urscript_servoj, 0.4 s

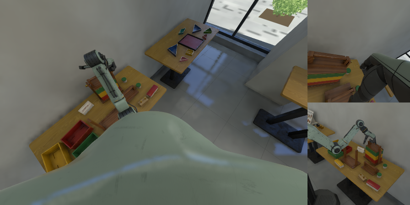R joints -29 33 102 -17 -101 21, 660 275 1105, 0 0 -100, 100 0 0, 81, tips 20 -13 147, 20 121 150, 8 53 90, -13 48 80. Torso joints 725. Head -4 63. Camera 94 -5 1685, 46 -3 -89, -8 -100 0
servoj([-0.5104, 0.5811, 1.7750, -0.3026, -1.7661, 0.3607])
rq_move(77)
set_thumb([0.020, -0.013, 0.147])
set_index([0.020, 0.121, 0.150])
set_middle([0.008, 0.053, 0.090])
set_ring([-0.013, 0.048, 0.080])
set_torso([0.725])
set_head([-0.0755, 1.0909])

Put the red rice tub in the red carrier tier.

servoj([-0.5155, 0.5813, 1.7735, -0.3074, -1.7654, 0.3634])
rq_move(76)
set_thumb([0.019, -0.013, 0.148])
set_index([0.020, 0.125, 0.148])
set_middle([0.008, 0.053, 0.089])
